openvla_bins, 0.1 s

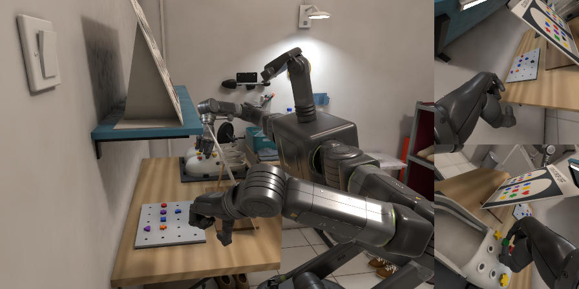R -46 54 1277, -19 95 23, 15 26 -95, 5, tips 18 32 107, 18 59 108, 7 44 68, -10 42 60, -22 41 55. L -15 196 679, -18 87 46, 66 46 -60, 23, tips 16 -20 106, 16 -73 107, 6 -44 74, -10 -40 66, -21 -39 59. Base. Camera 514, -1 -96 -29

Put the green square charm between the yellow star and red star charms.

128 129 128 128 128 128 5 128 128 128 128 129 129 128 128 128 128 128 128 128 128 128 128 128 128 128 128 128 62 128 128 128 128 128 128 128 128 128 128 128 128 128 128 128 128 128 128
